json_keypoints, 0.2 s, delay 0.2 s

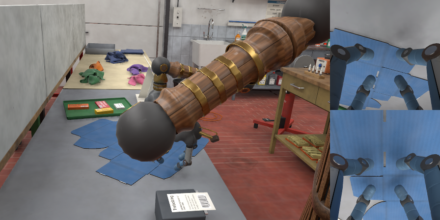R 651 -123 32, 0 -1 -100, 72 69 -1, 64, tips 0 -42 179, 42 0 179, 0 42 179, -41 -1 179. L 450 135 49, 30 -9 -95, -80 52 -30, 65, tips 0 42 179, 41 0 179, 0 -42 179, -42 0 179. Base. Camera 43 1009 558, 43 -84 -33, -88 -47 6
{"right": {"points": [650.9, -122.2, 151.9, 620.1, -152.0, 32.1, 681.2, -93.9, 31.6], "thumb": [0.0, -42.0, 178.8], "index": [42.2, -0.1, 178.7], "middle": [0.3, 42.0, 178.7], "ring": [-41.3, -0.5, 178.7]}, "left": {"points": [413.7, 145.5, 163.5, 415.7, 157.0, 36.7, 483.6, 112.9, 62.2], "thumb": [0.0, 42.0, 178.9], "index": [41.4, -0.2, 178.9], "middle": [0.0, -42.4, 179.0], "ring": [-41.8, -0.2, 178.6]}, "base": [0.0, 0.0, 0.000]}

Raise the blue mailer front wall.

{"right": {"points": [638.9, -85.4, 134.6, 608.3, -114.4, 14.6, 668.7, -55.5, 14.6], "thumb": [0.0, -42.3, 179.2], "index": [42.7, 0.1, 179.4], "middle": [0.4, 41.9, 178.7], "ring": [-41.9, -0.4, 179.0]}, "left": {"points": [377.2, 65.4, 160.3, 403.8, 68.0, 35.9, 471.1, 39.0, 78.5], "thumb": [0.0, 41.4, 179.3], "index": [41.4, -0.4, 179.1], "middle": [0.0, -42.1, 178.9], "ring": [-41.9, -0.2, 178.5]}, "base": [-0.1, 0.0, 0.000]}
